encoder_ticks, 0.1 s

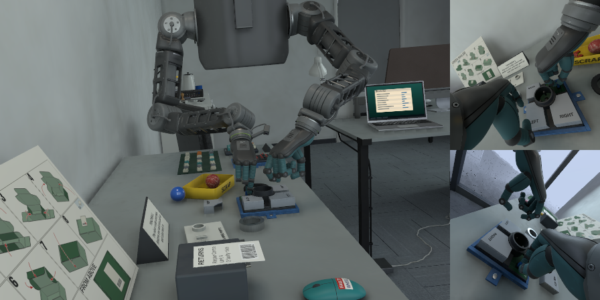R joints 14 13 -44 97 -15 -69 48, 524 -63 36, 12 -7 -99, 99 0 12, 0, tips 15 41 124, 16 56 125, 7 44 64, -10 43 57. L joints 52 18 -63 63 75 -54 -40, 608 26 74, 0 0 -100, -35 94 0, 17, tips 17 -25 107, 17 -70 108, 6 -44 74, -10 -40 66. Torso joints 435. Base. Camera 1637 -165 391, -98 4 -21, 6 100 -8
2206,2200,1551,3148,1880,1261,2589,0,15,41,124,16,56,125,7,44,64,-10,43,57,2637,2257,1330,2768,2907,1435,1589,17,17,-25,107,17,-70,108,6,-44,74,-10,-40,66,435,0,0,2048

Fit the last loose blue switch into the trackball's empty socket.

2203,2200,1549,3140,1876,1270,2593,0,21,79,102,24,19,101,6,45,64,-10,43,57,2637,2258,1330,2768,2907,1435,1589,18,17,-24,107,17,-70,108,6,-44,74,-10,-40,66,435,0,0,2048
